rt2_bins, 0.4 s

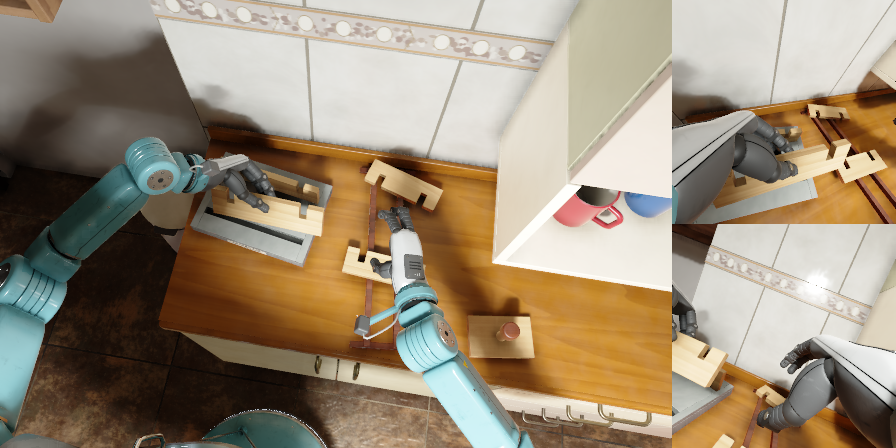R 525 -214 169, 49 39 -78, 86 -6 50, 70, tips 15 4 124, 22 89 125, 4 89 125. L 569 4 150, -33 -68 -65, -92 7 39, 8, tips 14 -37 125, 22 -60 126, 2 -60 128. Base. Camera 202 -178 1044, 36 5 -93, 16 -99 1

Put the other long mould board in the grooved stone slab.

0 122 91 87 143 179 125 70 128 128 128 128 128 128 128 128 128 125 146 115 125 74 126 255 128 128 128 128 128 128 128 128 128 128 128 128
